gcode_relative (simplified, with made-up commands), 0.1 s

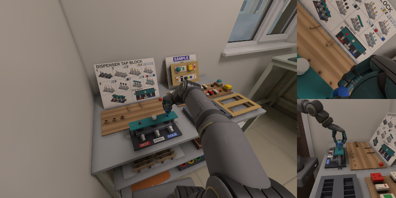R 425 -37 130, 1 0 -100, 99 15 1, 17, tips 13 22 105, 18 51 106, 3 53 106. Camera 23 142 537, 77 -15 -62, -20 -98 0

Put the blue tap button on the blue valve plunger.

G91 G1 X0.0 Y0.0 Z0.0 A0.0 B0.0 C0.0 S2.5
